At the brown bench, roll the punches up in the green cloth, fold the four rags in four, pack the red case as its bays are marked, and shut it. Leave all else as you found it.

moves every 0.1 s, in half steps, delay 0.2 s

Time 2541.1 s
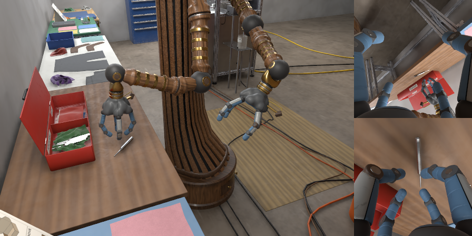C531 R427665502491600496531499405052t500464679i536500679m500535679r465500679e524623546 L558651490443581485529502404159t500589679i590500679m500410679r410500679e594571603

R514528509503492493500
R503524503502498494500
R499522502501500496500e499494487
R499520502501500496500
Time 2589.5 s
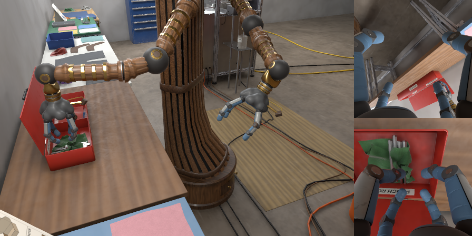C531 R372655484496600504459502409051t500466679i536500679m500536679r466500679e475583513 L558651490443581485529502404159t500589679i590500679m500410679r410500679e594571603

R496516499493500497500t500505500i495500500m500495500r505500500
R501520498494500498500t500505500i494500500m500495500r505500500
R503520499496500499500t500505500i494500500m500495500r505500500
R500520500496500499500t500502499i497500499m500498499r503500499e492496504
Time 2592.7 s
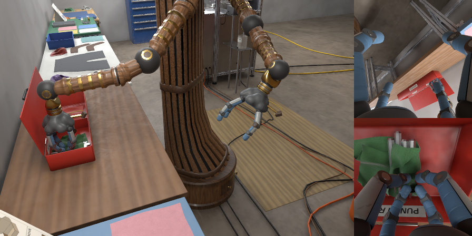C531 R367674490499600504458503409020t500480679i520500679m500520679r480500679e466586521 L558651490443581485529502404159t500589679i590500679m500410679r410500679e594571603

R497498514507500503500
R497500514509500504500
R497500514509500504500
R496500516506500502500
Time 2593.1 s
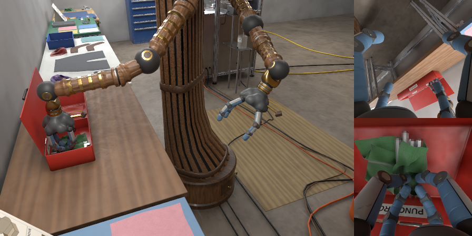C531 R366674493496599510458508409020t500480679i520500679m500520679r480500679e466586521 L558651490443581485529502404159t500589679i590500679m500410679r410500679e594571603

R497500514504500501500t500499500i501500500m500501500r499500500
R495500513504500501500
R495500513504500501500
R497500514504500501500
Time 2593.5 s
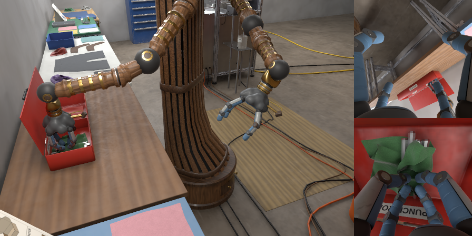C531 R365674496495599515458511410021t500480679i520500679m500520679r480500679e465587522 L558651490443581485529502404159t500589679i590500679m500410679r410500679e594571603

R497500514506500502500t500499500m500501500r499500500
R497500514
R497500514504500501500t500499500i501500500m500501500r498500500
R497500514t500499500m500501500r499500500
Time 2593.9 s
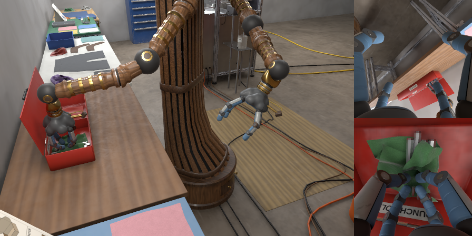C531 R364675498493598518458514410022t500479679i521500679m500521679r479500679e465587522 L558651490443581485529502404159t500589679i590500679m500410679r410500679e594571603

R495498513t500499500i502500500m500502500r499500500
R494498515t500499500r499500500
R494498515t500498500i502500500r498500500
R496500516i501500500e494494500
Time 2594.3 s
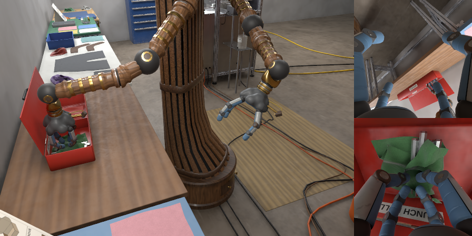C531 R363675501493598519458515411025t500478679i522500679m500522679r478500679e465588523 L558651490443581485529502404159t500589679i590500679m500410679r410500679e594571603

R496500516i501500500m500501500
R495498513i501500500
R495498513
R498500510
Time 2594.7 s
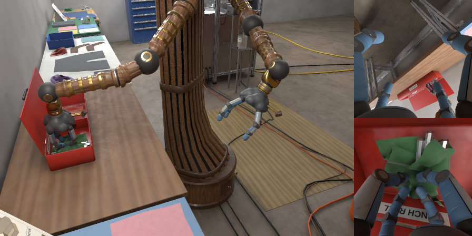C531 R362675503493598519458515411028t500476679i524500679m500523679r476500679e465588523 L558651490443581485529502404159t500589679i590500679m500410679r410500679e594571603

R500500506
hold
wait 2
R499488508498500499500t500498500i502500500m500502500r498500500
R498480516494500498500t500497500m500503500r497500500
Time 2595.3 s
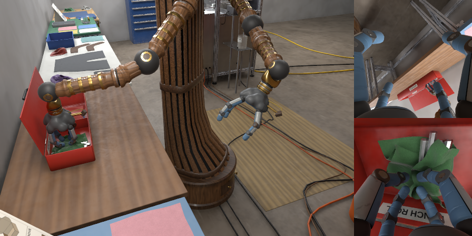C531 R362676505493598519458515411028t500476679i524500679m500524679r476500679e464588524 L558651490443581485529502404159t500589679i590500679m500410679r410500679e594571603

R499476521494500498500i503500500m500503500r497500500
R499476519494500498500t500498500r497500500
R498476516494500498500t500498500i503500500m500502500
R500480517493500497500t500498500m500503500r497500500
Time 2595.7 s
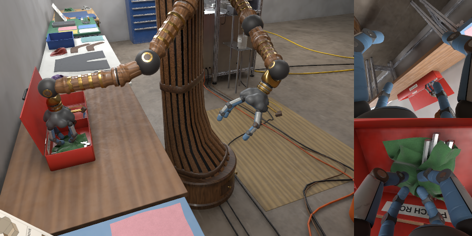C531 R362672507494598517458513410033t500474679i526500679m500526679r474500679e466589523 L558651490443581485529502404159t500589679i590500679m500410679r410500679e594571603

R501488515491500496500t500497500i503500500m500503500r497500500
R501496513489500496500m500503500
R501498513489500496500t500497500i504500500m500504500r497500500
R501498513489500496500i503500500m500503500
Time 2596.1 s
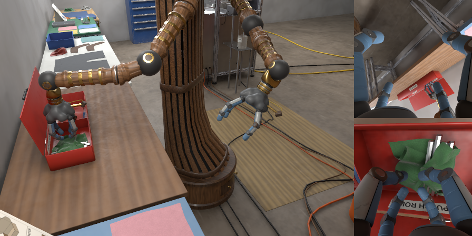C531 R362668509495599511458508409038t500471679i529500679m500529679r471500679e467589523 L558651490443581485529502404159t500589679i590500679m500410679r410500679e594571603

R502500511487500495500t500496500i504500500m500504500r496500500
R502500511488500493500m500502500
R502500511488500493500t500496500i504500500m500504500r496500500
R502500511487500495500
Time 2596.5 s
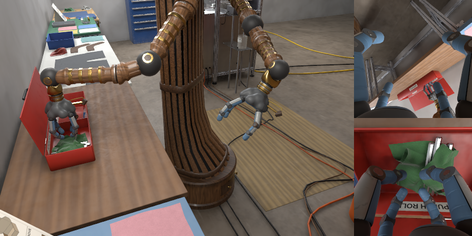C531 R362668511498600502458501409046t500468679i533500679m500533679r468500679e466590524 L558651490443581485529502404159t500589679i590500679m500410679r410500679e594571603

R501500513487500495500t500497500i504500500m500504500r496500500
R501498513487500495500
R503498514487500495500t500496500i504500500m500504500r496500500
R502500511489500496500t500497500i502500500
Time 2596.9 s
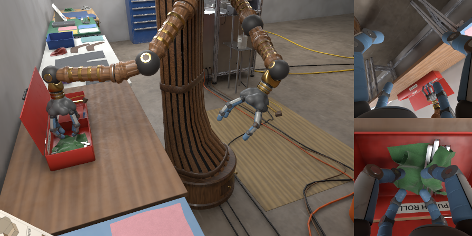C531 R363669513503600493458494409054t500463679i537500679m500537679r464500679e465590525 L558651490443581485529502404159t500589679i590500679m500410679r410500679e594571603

R502500511489500496500t500496500i504500500m500504500r496500500
R502500511487500495500
R502500511487500495500t500497500i504500500m500504500r496500500
R502500511489500496500
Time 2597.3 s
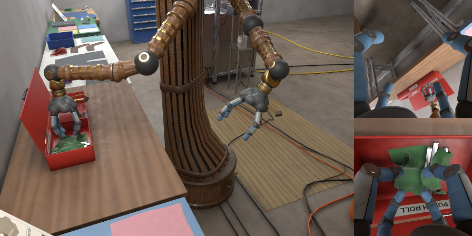C531 R364669515506599484458488410061t500459679i540500679m500540679r460500679e463590527 L558651490443581485529502404159t500589679i590500679m500410679r410500679e594571603

R502498507493500497500t500498500e489492500
R500498504t500499500
hold
hold
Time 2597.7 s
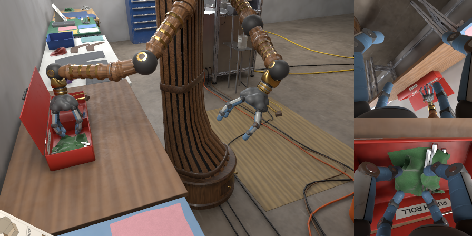C531 R364669516508597476458482411068t500456679i544500679m500544679r456500679e462590528 L558651490443581485529502404159t500589679i590500679m500410679r410500679e594571603

hold
hold
R501500503
hold
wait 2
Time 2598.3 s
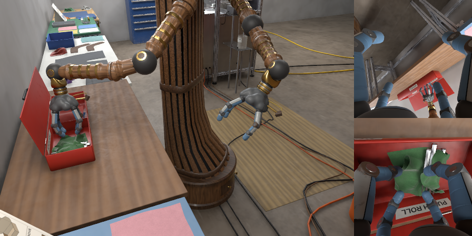C531 R364669516509597476458482411069t500456679i544500679m500544679r456500679e462590527 L558651490443581485529502404159t500589679i590500679m500410679r410500679e594571603

R499506504
R499512504498500499500t500501500i499500500
R499516504m500499500r501500500
R499514504498500499500
R499514504
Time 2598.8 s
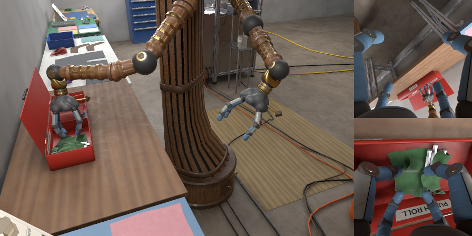C531 R364671516509597475458481411069t500456679i544500679m500544679r456500679e461590528 L558651490443581485529502404159t500589679i590500679m500410679r410500679e594571603

R499514504
R499514504498500499500m500499500r501500500
R499514504
R498510506
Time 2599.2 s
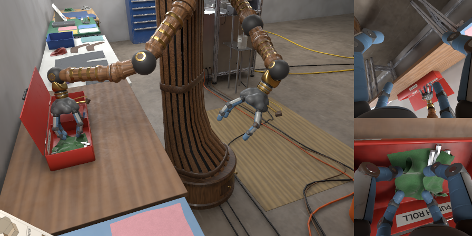C531 R364674516509596475458481411067t500457679i543500679m500544679r457500679e461591529 L558651490443581485529502404159t500589679i590500679m500410679r410500679e594571603

R499508504
R499506502
R501506503
R501504503
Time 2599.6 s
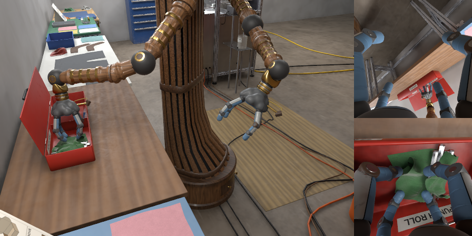C531 R364677517509596474458480412066t500457679i543500679m500543679r457500679e460591531 L558651490443581485529502404159t500589679i590500679m500410679r410500679e594571603

R501504503
R499506502
R499506502
hold
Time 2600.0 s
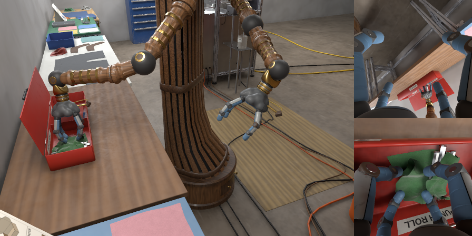C531 R364678516509596474458480412066t500457679i543500679m500543679r458500678e460592531 L558651490443581485529502404159t500589679i590500679m500410679r410500679e594571603

Rr498500501
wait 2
R499504504t500502500i497500500m500498500r501500501
R498504506t500504499i494500498m500495499r505500499
R497506507t500512496i482500494m500483494r517500494
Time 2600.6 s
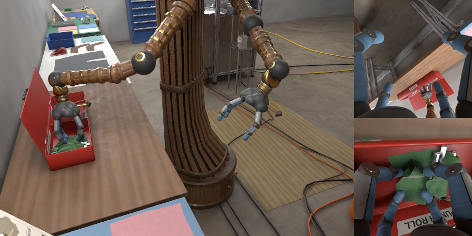C531 R364678516509596475458481411066t500457679i543500679m500543679r458500678e460591531 L558651490443581485529502404159t500589679i590500679m500410679r410500679e594571603

Rt500519492i472500488m500473488r527499488
R498502506t500520492i473500487m500472487r527500487
R497498507t500514494i482500491r518500491
R499498508t500508498i491500497m500490497r509500497
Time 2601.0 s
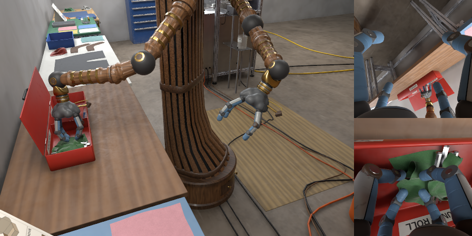C531 R364679517510596475458481412038t500470675i526500673m500527673r474500673e459592532 L558651490443581485529502404159t500589679i590500679m500410679r410500679e594571603

R500500506t500505500i495500500m500495500r505500500
R498500506t500504500i495500499m500495499
R497500507t500505499i493500498m500493498r507501498
R497500507t500504499r506501498
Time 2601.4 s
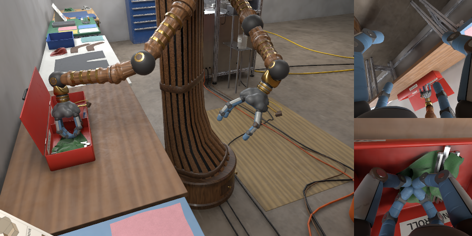C531 R364680518509596474458480412009t500483670i511500667m500511668r490499667e459592532 L558651490443581485529502404159t500589679i590500679m500410679r410500679e594571603

Rt500505498i492500497m500492497r507501497
R498500506t500502501i497500500m500497500r501501501
R497500507t500497503i504500504m500504504r494501504
Rt500498502i502500502m500502502r496501503
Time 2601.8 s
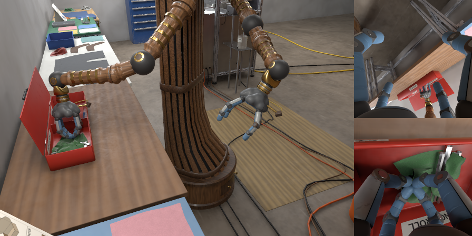C531 R363680519509596474458480412007t500484672i511500669m500511670r491499669e459592533 L558651490443581485529502404159t500589679i590500679m500410679r410500679e594571603

R500500506t500500501i500500501m500500501r499501502
R500502506t500502500i498500500
R498502506m500498500r502501500
R498500506t500502499i497499499m500497499r503500499
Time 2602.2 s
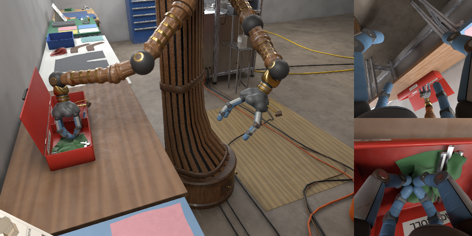C531 R363680520509596474458480412012t500482674i514500673m500514673r487499672e458592533 L558651490443581485529502404159t500589679i590500679m500410679r410500679e594571603

R498498506t500502500i497499499
R497500507t500502500i497500499m500497499
Rr502501499
R500500506t500502500i497500499m500497499r503501499
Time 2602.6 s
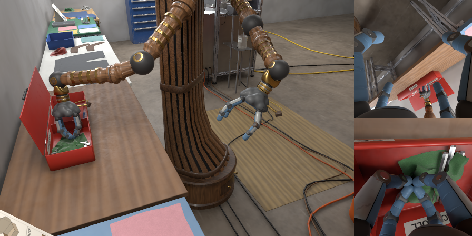C531 R363680520509596474458480412008t500485674i512500673m500512673r489499673e458592534 L558651490443581485529502404159t500589679i590500679m500410679r410500679e594571603

R500500506i496500499m500496499
R497500507t500502499r504500499
R498500506t500502499i495500498
R498502506t500504498i494500497m500494497r506500497
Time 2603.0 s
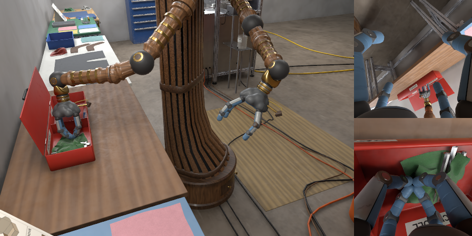C531 R362681521509596474458480412006t500486675i512500673m500512673r489500673e458592534 L558651490443581485529502404159t500589679i590500679m500410679r410500679e594571603

Rt500503499i495500498m500495498r504501498
Rt500503499i494500497m500494497r506501497
Rt500505498i491500495m500490495r509500495
R499502504t500508496i488500492m500487492r512500493
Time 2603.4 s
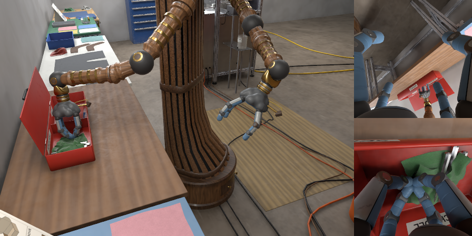C531 R362681522509596474458480412005t500487675i511500674m500512674r490500673e457592534 L558651490443581485529502404159t500589679i590500679m500410679r410500679e594571603

Rt500510494i485500490m500484490r515500490
Rt500512493i482501488m500482488r518501488
Rt500513492i480501487m500480486r520501487
hold
Rt500513492m500479486
R499500502i480500486r520500486
R500496500
R501492498502500501500
R501488498t500514491
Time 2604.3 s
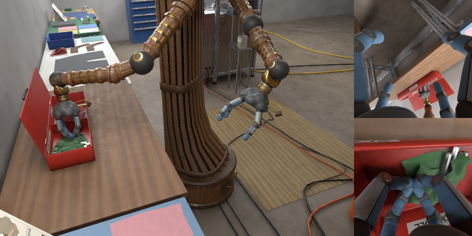C531 R362681522509596474458481412002t500489675i509499674m500510674r491500673e457592534 L558651490443581485529502404159t500589679i590500679m500410679r410500679e594571603

R501488498502500501500t500509495i487501492m500486492r514501492
R501488498504500501500t500506497i491501495m500490495r509501495
R503488497t500508495i488501492m500487492r512501492e502492488
R503488497502500501500t500498503i504501504m500503504r496500504
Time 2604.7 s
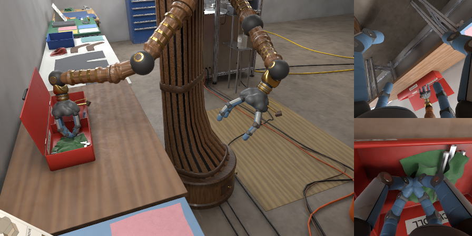C531 R362679521509597476457482411003t500488675i510499674m500511675r491500674e458592533 L558651490443581485529502404159t500589679i590500679m500410679r410500679e594571603

R501488496504500501500t500499503m500502504
R501488496i502500504r498500504
R504488495502500501500t500504501i498500502m500496501r502500502
R504490495502500501500t500505500i496500500m500495500r504500500
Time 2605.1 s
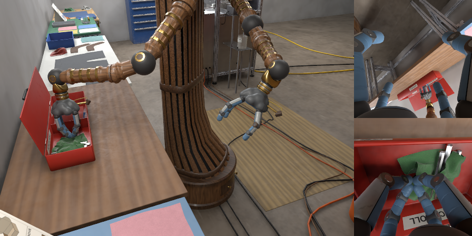C531 R363677520508597479458484411008t500486679i513500678m500514679r487500678e460591531 L558651490443581485529502404159t500589679i590500679m500410679r410500679e594571603

R501494498t500506500i494500500m500494500r506500500
Rt500507499i493500499m500492500r507500500
Rt500508499i492500501m500491500r509500501
Rt500510499i490500499m500489498r510500498
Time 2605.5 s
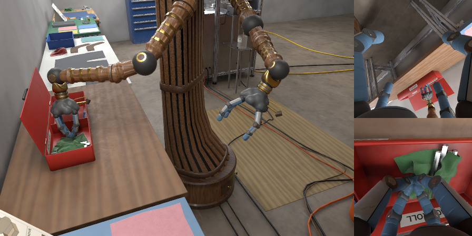C531 R363675519507598480458485411004t500488681i512500681m500512681r488500681e461591529 L558651490443581485529502404159t500589679i590500679m500410679r410500679e594571603

Rt500512496i486500494m500486494r514500494
R500496500t500520487i472500485m500471484r528500485
R500492500502500501500t500528481i460500475m500459474r541500475
Rt500530479i457500471m500455470r544500471
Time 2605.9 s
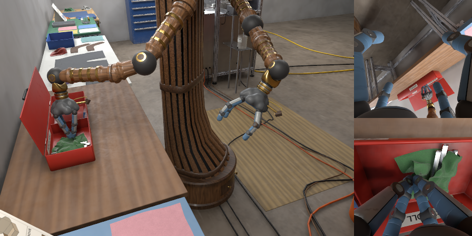C531 R363675519507598480458485411001t500490683i511500684m500511684r489500684e461591530 L558651490443581485529502404159t500589679i590500679m500410679r410500679e594571603

Rt500529480
hold
hold
hold
hold
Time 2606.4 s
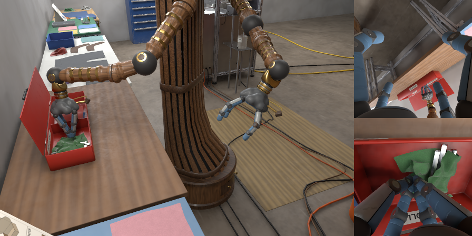C531 R363674518507598481458485411000t500490682i509500683m501509684r492500683e461591529 L558651490443581485529502404159t500589679i590500679m500410679r410500679e594571603

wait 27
R500494500t500528482i461500474m499460474r540500473
R501490498t500520487i471500482m499470482r528500482
R501488496502500501500t500505494i493500493m499492492r507500493
R503490497t500504497i497501496m500500498r503500496
R503490497502500501500t500497498i506501498m500503496r494500498
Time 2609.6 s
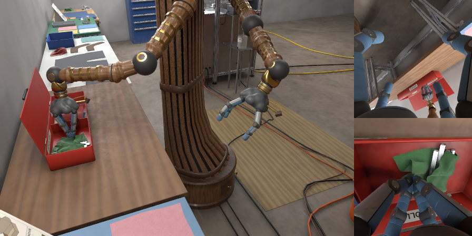C531 R363673518507598481458485411001t500489682i509499683m500510684r491500683e462591529 L558651490443581485529502404159t500589679i590500679m500410679r410500679e594571603

R501490498t500502498i498500497m500498496r501500497
R501490498t500496498i503500497m500503497r497500497
R501490498502500501500t500501499i499500498m500499498r501500498
R501488498t500495500i505500499m500505499r495500499
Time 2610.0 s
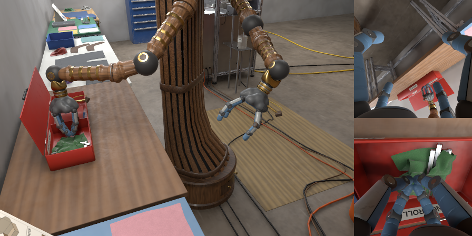C531 R364671517506598482458486410005t500488680i513500681m500512680r487500680e463591527 L558651490443581485529502404159t500589679i590500679m500410679r410500679e594571603

R503488497502500501500t500498500i502500500m500502500r498500500
R503492497504500500500t500492500i507500500m500508500r493500500
R501494496504500500500t500498500i502500500m500502500r498500500
R501494498504500501500t500494500i507500500m500507500r493500500
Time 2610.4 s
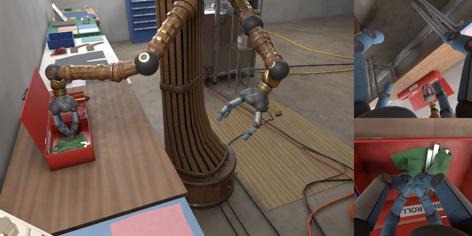C531 R364669516506599484458488410012t500484679i516500679m500515679r484500679e464590526 L558651490443581485529502404159t500589679i590500679m500410679r410500679e594571603

R501492498506500502500t500498500i503500500m500503500r497500500
R501492498506500502500t500493500i508500500m500508500r492500500
R501494498506500502500t500498500i502500500m500502500r497500500
R503496499506500502500t500494500i507500500m500507500r493500500
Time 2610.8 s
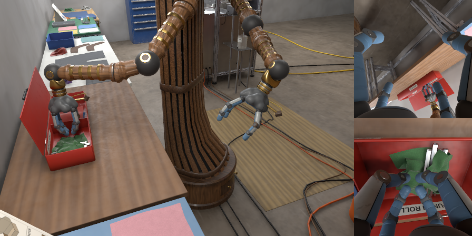C531 R365668515505599488458491410023t500478679i521500679m500521679r479500679e465590525 L558651490443581485529502404159t500589679i590500679m500410679r410500679e594571603

R503494499506500502500t500498500i503500500m500503500r497500500
R501494498504500501500t500493500i508500500m500508500r493500500
R501494496504500501500t500498500i503500500m500502500r498500500
R501494496506500502500t500493500i507500500m500507500r493500500
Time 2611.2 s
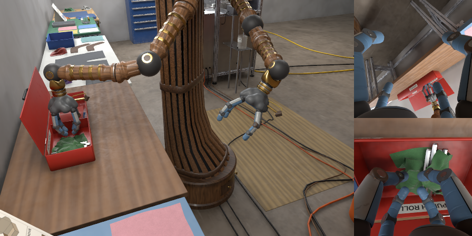C531 R365667514503600492458494409034t500473679i527500679m500527679r473500679e466590524 L558651490443581485529502404159t500589679i590500679m500410679r410500679e594571603

R501492498506500502500t500497500i502500500m500503500r497500500
R503494499506500502500t500493500i507500500m500508500r492500500
R503494499506500502500t500498500i503500500m500503500r497500500
R501494498506500502500t500493500i507500500m500507500r493500500
